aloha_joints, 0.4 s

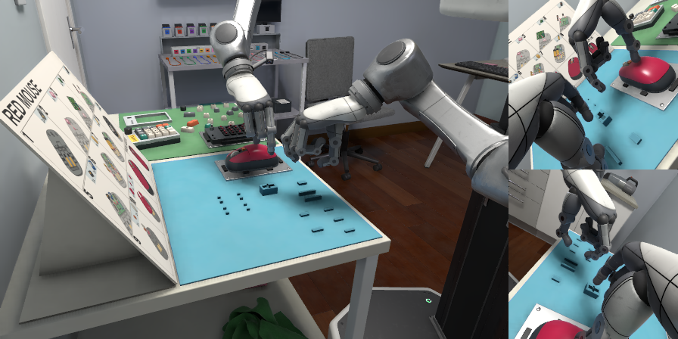R joints 79 36 -121 89 -12 29 75, 482 -2 76, -15 8 -99, -28 95 12, 48, tips 11 7 134, 16 95 135, 6 47 80, -11 43 71. L joints 11 31 -75 128 -28 -91 78, 399 77 66, 18 0 -98, -98 0 -18, 21, tips 15 -25 123, 17 -76 123, 7 -47 80, -11 -44 71. Torso joints 847. Base. Camera 495 720 363, 1 -90 -44, -100 -1 0
[0.200, 0.537, -1.301, 2.229, -0.489, -1.595, 1.363, 0.20, 0.015, -0.025, 0.123, 0.017, -0.076, 0.123, 0.007, -0.047, 0.080, -0.011, -0.044, 0.071, 1.387, 0.636, -2.107, 1.554, -0.217, 0.498, 1.305, 0.46, 0.011, 0.007, 0.134, 0.016, 0.095, 0.135, 0.006, 0.047, 0.080, -0.011, 0.043, 0.071, 0.847, 0.000, 0.000, 0.000]

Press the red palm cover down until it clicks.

[0.201, 0.537, -1.299, 2.228, -0.486, -1.594, 1.363, 0.20, 0.015, -0.026, 0.122, 0.017, -0.077, 0.124, 0.007, -0.047, 0.080, -0.011, -0.043, 0.070, 1.356, 0.622, -2.100, 1.521, -0.218, 0.500, 1.281, 0.46, 0.012, 0.007, 0.134, 0.016, 0.094, 0.135, 0.006, 0.047, 0.080, -0.011, 0.043, 0.072, 0.846, 0.000, 0.000, 0.000]
